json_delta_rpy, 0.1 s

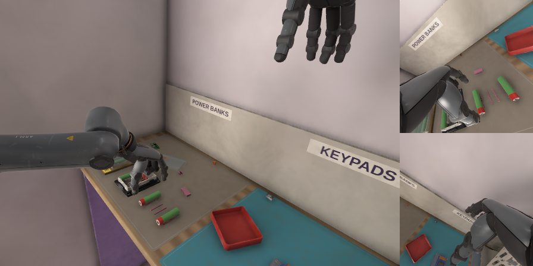R 605 34 441, 0 0 -100, 100 0 0, 96, tips 17 -13 122, 29 106 124, 6 107 125, -18 107 121. L 460 309 67, -1 -1 -100, -97 -23 1, 52, tips 17 0 123, 28 -93 125, 6 -44 75, -13 -40 67. Camera 246 -155 457, 58 70 -42, 79 -61 7

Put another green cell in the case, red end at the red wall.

{"right": {"position": {"x": 0.0, "y": -0.1, "z": 0.0}}, "left": {"position": {"x": -0.5, "y": 0.1, "z": -4.6}}}
